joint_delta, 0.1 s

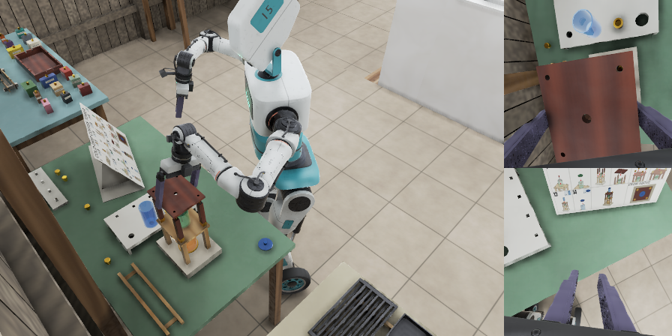R joints 86 49 -72 122 81 -99 70, 436 -192 1027, 26 0 -97, 0 -100 0, 32. L joints 99 64 -85 119 81 -99 -2, 452 321 1045, 26 18 -95, -78 -54 -32, 127. Torso joints 388. Base. Camera 290 1256 2112, -8 -69 -72, -99 14 -3

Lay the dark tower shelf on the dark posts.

L497503499501497503498495 B500500500
